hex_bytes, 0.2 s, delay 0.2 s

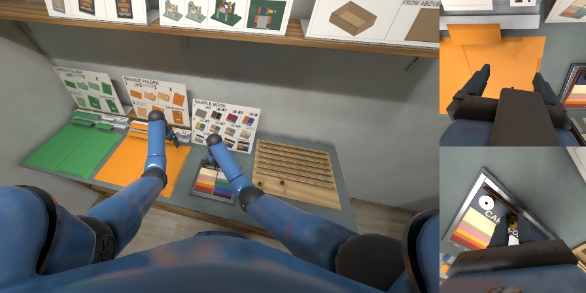R -26 784 436, 0 100 0, 77 0 63, 22. L -305 721 549, 1 100 8, 91 2 -41, 94. Base. Camera 833, 0 81 58, 100 0 0

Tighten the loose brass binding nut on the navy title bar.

8008008008017FE749A1A800800800800800800000800800800
